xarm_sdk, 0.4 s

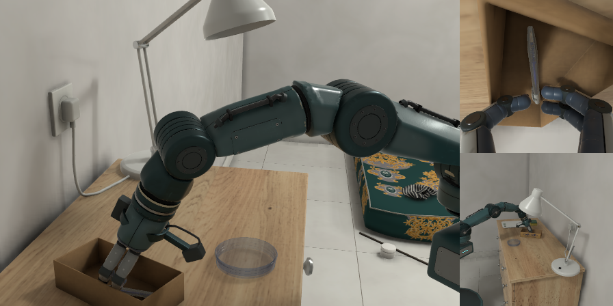R 357 612 31, 33 28 -90, -65 76 0, 10, tips 0 -13 107, 10 12 109, -10 11 108. Camera -256 875 450, 76 -56 -34, -59 -81 2
arm.set_servo_cartesian([357.3, 612.4, 31.0, 179.9, 26.0, -139.8])
arm.set_gripper_position(83)
arm.move_thumb(0.0, -13.1, 107.2)
arm.move_index(9.7, 11.9, 108.9)
arm.move_middle(-9.7, 11.3, 108.3)

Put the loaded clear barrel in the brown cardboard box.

arm.set_servo_cartesian([356.8, 611.7, 57.9, 179.9, 25.9, -139.8])
arm.set_gripper_position(89)
arm.move_thumb(0.0, -12.8, 107.4)
arm.move_index(9.7, 11.3, 108.9)
arm.move_middle(-9.7, 12.7, 108.7)
